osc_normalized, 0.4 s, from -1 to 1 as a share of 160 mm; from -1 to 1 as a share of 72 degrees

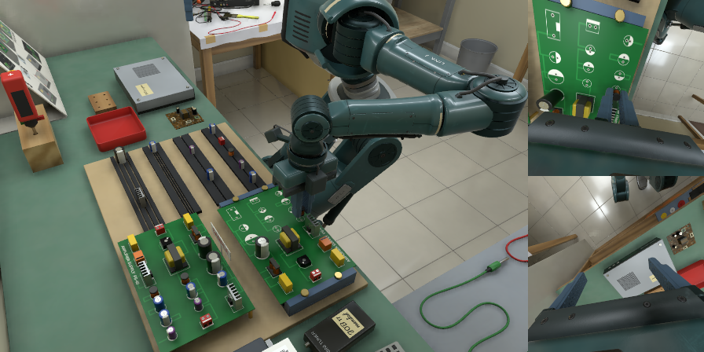R 401 -229 218, 0 0 -100, 0 100 0, 110. L 211 481 72, 0 0 -100, -93 -36 0, 13. Base. Camera 371 1035 656, -12 -74 -66, -99 15 0

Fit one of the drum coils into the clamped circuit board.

[0.000, 0.000, 0.000, 0.000, 0.000, 0.000, -1.00, -0.002, 0.000, -0.018, 0.000, 0.000, 0.000, 1.00, 0.000, 0.000, 0.000]
